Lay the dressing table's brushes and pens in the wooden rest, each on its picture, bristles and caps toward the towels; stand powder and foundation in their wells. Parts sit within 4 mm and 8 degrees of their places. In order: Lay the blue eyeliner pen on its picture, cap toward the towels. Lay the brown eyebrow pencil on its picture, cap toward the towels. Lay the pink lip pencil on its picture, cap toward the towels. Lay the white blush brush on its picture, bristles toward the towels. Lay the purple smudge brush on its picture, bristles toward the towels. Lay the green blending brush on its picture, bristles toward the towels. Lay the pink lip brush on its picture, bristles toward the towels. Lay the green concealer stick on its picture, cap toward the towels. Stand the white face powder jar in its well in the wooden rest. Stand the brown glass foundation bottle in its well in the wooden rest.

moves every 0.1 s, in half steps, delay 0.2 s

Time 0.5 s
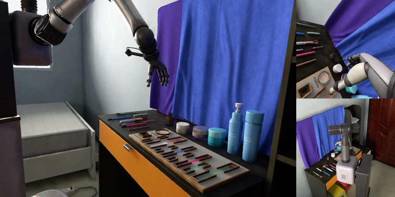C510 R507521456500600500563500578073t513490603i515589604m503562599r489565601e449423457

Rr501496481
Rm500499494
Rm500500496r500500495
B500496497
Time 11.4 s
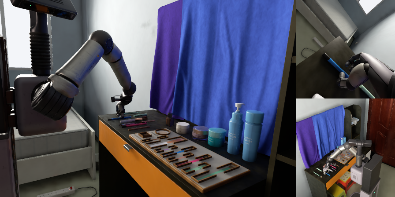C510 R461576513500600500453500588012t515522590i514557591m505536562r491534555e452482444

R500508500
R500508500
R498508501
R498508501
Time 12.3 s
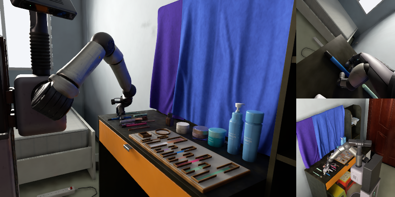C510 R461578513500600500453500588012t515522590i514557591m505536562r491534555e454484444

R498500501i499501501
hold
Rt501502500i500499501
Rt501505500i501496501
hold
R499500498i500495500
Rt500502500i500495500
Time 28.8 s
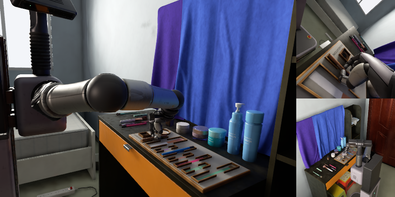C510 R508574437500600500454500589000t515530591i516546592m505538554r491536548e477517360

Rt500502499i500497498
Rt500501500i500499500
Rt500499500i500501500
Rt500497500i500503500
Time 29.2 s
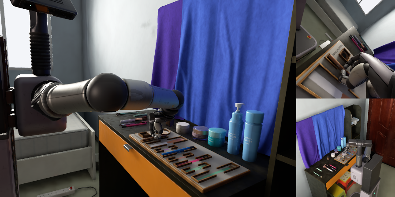C510 R508574437500600500454500589000t515529591i516546592m505538554r491536548e477517360

Rt500496500i499504500
Rt500497500i499506500m500499504r500499503
Rm500500505r500499505
Rm500500505
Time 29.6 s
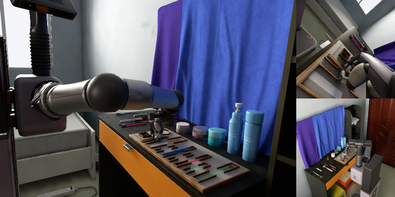C510 R508574437500600500454500589005t515526591i515549592m505537554r491535548e477517360

Ri500503500m500500504r500499503
Rm500500502
R497496503i500503501
R497488503i499503501
R497478503i499503501
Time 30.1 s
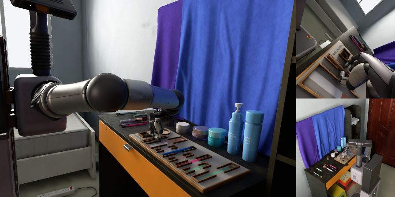C510 R508574436500600500454500589006t515525591i515552591m505537560r492534553e477517360

R497470508i500501500m500500501r500500501
R490466519i500499500
R478466543m500500502r500500501
R463470572r500500501
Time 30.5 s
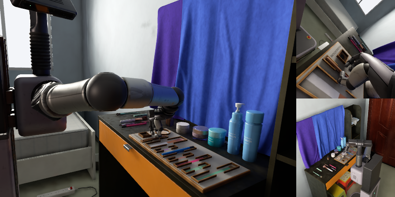C510 R508571437500600500454500589008t515525591i514555592m505537561r492534554e477516360

R448476605
R436486631500498500500
R427496647
R424508649
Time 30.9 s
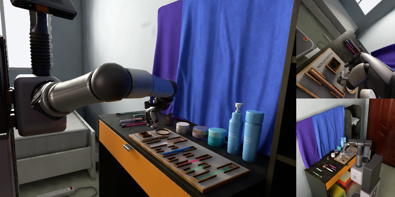C510 R502566448500600500454500589007t515525591i515554592m506537562r492534555e479510366

R428520638
R440526619e521484607
R456528587e516498582
R472526556
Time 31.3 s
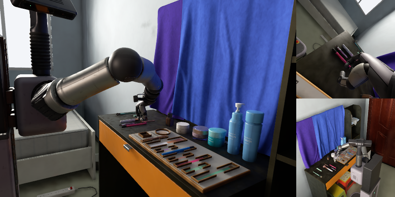C510 R491566470500600499453501588007t515525591i515554592m506537562r492534555e484501386

R485522529
R494514513
hold
R498502501
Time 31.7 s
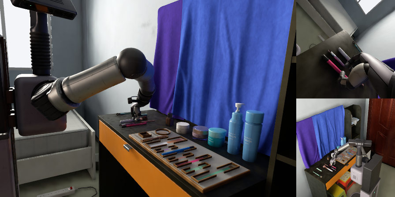C510 R484571485500600500453500588007t515525591i515554592m506537562r492534555e486501398

hold
hold
hold
R498510501t500498500i500502500
R498520501
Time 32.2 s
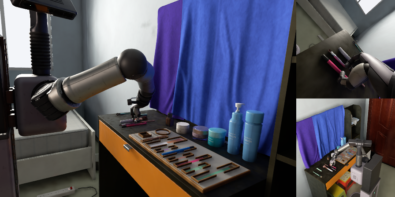C510 R484572486500600500453500588007t515525591i515554592m506537562r492534555e487501398

R498528501
R500526500
R500520500
R498514501
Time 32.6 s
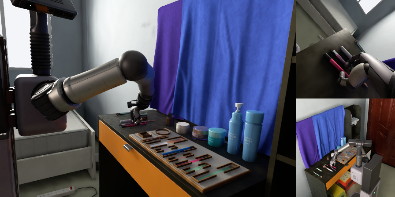C510 R484576486500600500453500588010t515524591i515555592m505537562r492534555e487502399

R498508501
hold
hold
Rt500505500i501496501
hold
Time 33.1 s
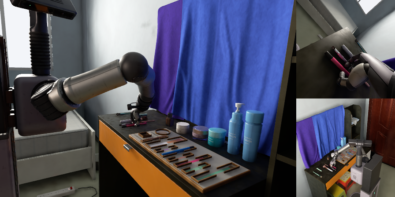C510 R484577486500600501453499588010t515524591i515555591m505537562r492534555e488503399

Ri501495500
Ri500495500
R497508499i500495500
Rt499497500i500496501
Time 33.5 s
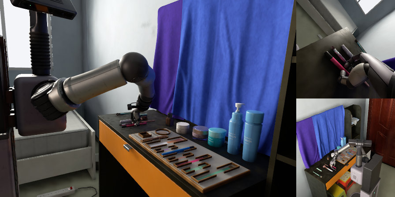C510 R484577486500600501453499588004t515528591i515552592m505537562r492534555e488503399

Rt500498499i500501500
Rt500502498i500499498m500500499r500500499
Rt501505498i501498498m500500497r500500497
hold
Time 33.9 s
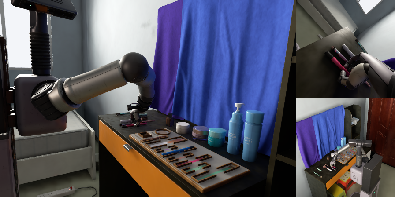C510 R484578486500600501453499588003t514526591i515547592m506537562r492534555e488503399

Ri500497499m500500497e503508497
Rm500500497r500500498e508524488
Rr500500498e514540482
Rt500503499i501497499m500500497r500500498e518550478
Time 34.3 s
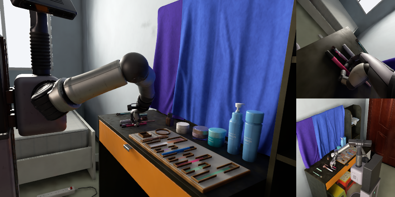C510 R484578485500600500453500588001t515529590i516547590m506537559r492534552e488504399

Rr500501498e516554481
R498492501e511540483
R498478501i500496499m500500498e504518488
R499464498500502500500e498496488
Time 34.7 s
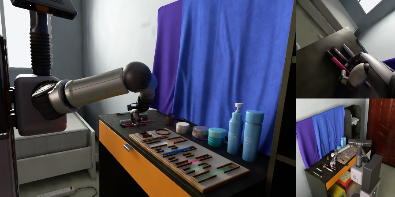C510 R484578485500600500453500588001t515529590i516547591m506537556r492534550e491511396

R502454495500506500500r500501499e493484488
R510450481500520500500e486474469
R520452462500538500500e480472446
R534458436498562501500
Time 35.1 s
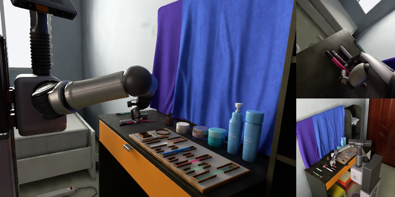C510 R484573485500600500454500589001t515528590i516547591m506537554r492535549e491513394

R548468413498584501500
R559480396500602500500
R564490386500614500500e439490388
R564494382500618500500e441514396
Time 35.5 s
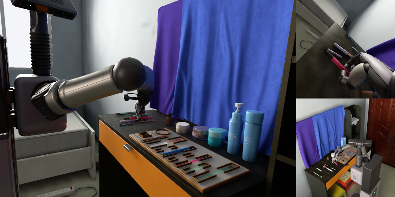C510 R489566477500600500478500598001t515528590i516546591m506537554r491536548e485507381

R566498381500622500500e451536410
R569498382499622498500e463560424
R571498381497622499500e476574441
R572498379497622499500e484572457
